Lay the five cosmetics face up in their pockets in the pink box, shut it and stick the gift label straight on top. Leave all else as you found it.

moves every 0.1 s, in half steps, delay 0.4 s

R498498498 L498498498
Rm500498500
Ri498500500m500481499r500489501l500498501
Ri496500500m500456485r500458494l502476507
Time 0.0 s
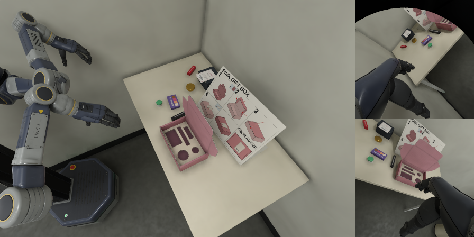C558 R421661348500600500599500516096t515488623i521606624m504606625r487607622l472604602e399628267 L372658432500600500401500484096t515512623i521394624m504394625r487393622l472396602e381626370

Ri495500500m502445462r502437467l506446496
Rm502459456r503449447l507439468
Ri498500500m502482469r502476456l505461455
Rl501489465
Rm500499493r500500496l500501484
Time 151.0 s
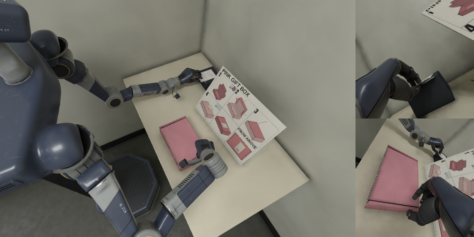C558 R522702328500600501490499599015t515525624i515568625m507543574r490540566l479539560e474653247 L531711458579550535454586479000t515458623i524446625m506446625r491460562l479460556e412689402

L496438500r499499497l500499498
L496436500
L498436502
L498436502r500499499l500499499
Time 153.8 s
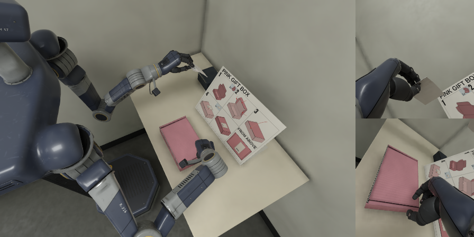C558 R522702328500600501490499599015t515525624i515568625m507543574r490540566l479539560e474653247 L509637400579550536454586480000t515459623i524447625m506448625r490457556l478458551e404692382

L485580433
L493590438
L497590438
L497590436502500500500
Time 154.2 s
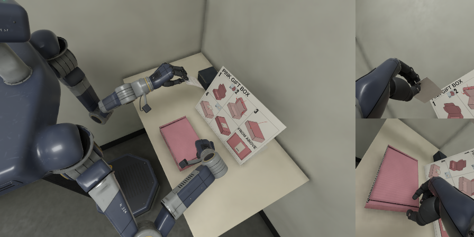C558 R521702328500600501490499599015t515525624i515568625m507543574r490540566l479539560e474653247 L503642381579550536454587480000t515459623i524447625m506448625r490457556l478458551e398693381

L499590438
L501590438
L501588438
L501588438i498505498
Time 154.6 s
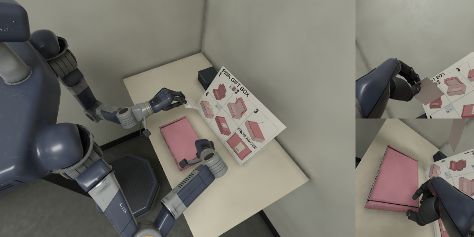C558 R522702328500600501490499599015t515525624i515568625m507543574r490540566l479539560e475653247 L503662366579550536454587481000t515459623i524447625m506448625r490457556l478458551e392695385

L501582442
L501550466
hold
L496500500
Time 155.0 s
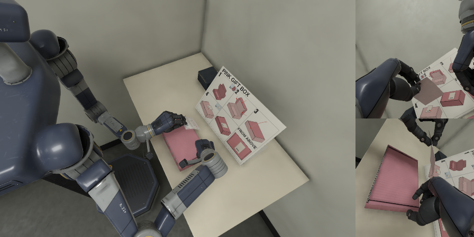C558 R522702328500600501490499599015t515525624i515568625m507543574r490540566l479539560e474653247 L503682352579549536454587481000t515459623i524447625m506448625r490457556l478458551e394694382

hold
L496502502500502500500
L496516500
L494532500
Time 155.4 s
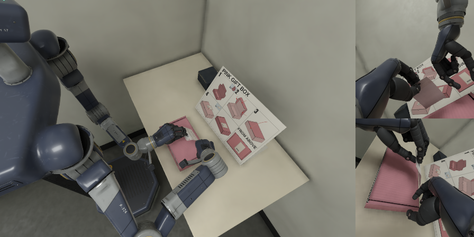C558 R522702328500600501490499599015t515525624i515568625m507543574r490540566l479539560e475653247 L504689348579550536454587481000t515459623i523447625m506448625r490457556l478458551e395694381

L492536498
L488534497
L484528493498502502500
L480524493
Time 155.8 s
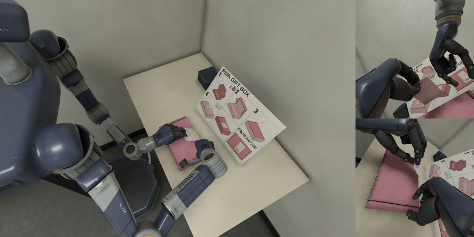C558 R522702328500600501490499599015t515525624i515568625m507543574r490540566l479539560e475653247 L503693348579550536454587481000t515459623i523447625m506448625r490457556l478458551e395694381

L480522493
L484524495500500502500
L486524497498500506500
L488522497496500508500
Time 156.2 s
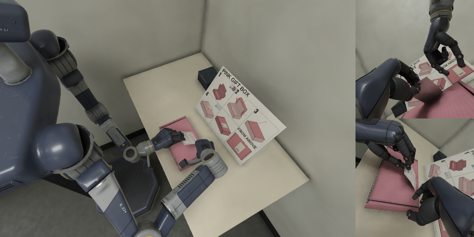C558 R522702328500600501490499599015t515525624i515568625m507543574r490540566l479539560e475653247 L500700346579551535453586481000t515459623i523447625m506448625r490457556l478458551e394694382

L492520496495500512500
L494518498493500514500
L496516500491500518500
L498514502489500523500
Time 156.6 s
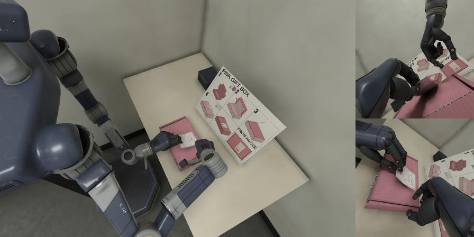C558 R522702328500600501490499599015t515525624i515568625m507543574r490540566l479539560e475653247 L498705345577554534450584480000t515459623i523447625m506448625r490457556l478458551e393694382

L498508502493500514500
hold
hold
hold
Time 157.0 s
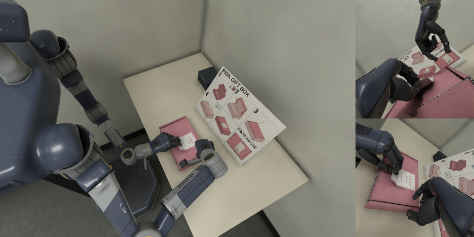C558 R522702328500600501490499599015t515525624i515568625m507543574r490540566l479539560e475653247 L497710344568567530439575474000t515459623i523447625m506448625r490457556l478458551e393694382

R481502531
R467508560
R463510572500498500500
R463510570e525504529
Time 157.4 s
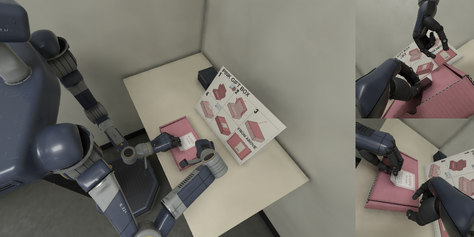C558 R522702328500600501490499599015t515525624i515568625m507543574r490540566l479539560e475653247 L497710344567568529437573474000t515459623i523447625m506448625r490457556l478458551e393694382

R463512566500500500500
R464516558
R470526535500500500500
R478534511
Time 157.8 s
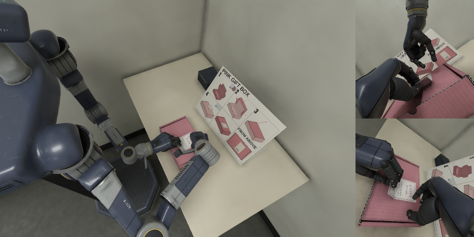C558 R514705343500600501489499599015t515525624i515568625m507543574r490540566l479539560e479655252 L497710344567568529437573474000t515459623i523447625m506448625r490457556l478458551e393694382

R488532501 L498498502
R496524498 L500496502
Lt500494498
R498510500
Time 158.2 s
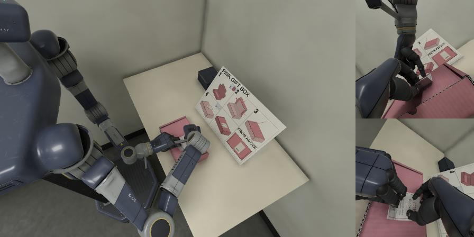C558 R508711351499600501489499599015t515525624i515568625m507543574r490540566l479539560e479658256 L497710344567568529437573474000t515459623i523447625m506448625r490457556l478458551e393694382

hold
hold
Lt500495498i500503499m500504498
Rt501501500 Lt500498500i500501500m500501500
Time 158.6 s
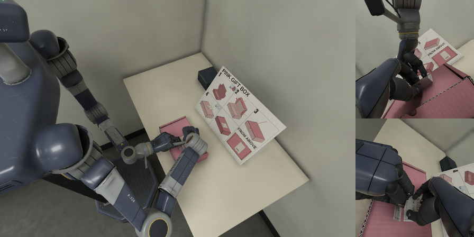C558 R508713351500600501489499599016t515525624i515568625m507543574r490540566l479539560e479660256 L497710345567568529437573474000t515459624i523447625m506448625r490457556l478458551e393694382

Lt500501500i500499500m500499500
Lt500502500i500498500m500498500
Lt500503500i500496500m500496500
Lt500504500i500495500m500495500
Lt500507500i500494500m500492500r500502504l501502502
Lt500508500r500501504l500501503
Ri499501501 Lt500508500i501497500r500502507l500501504
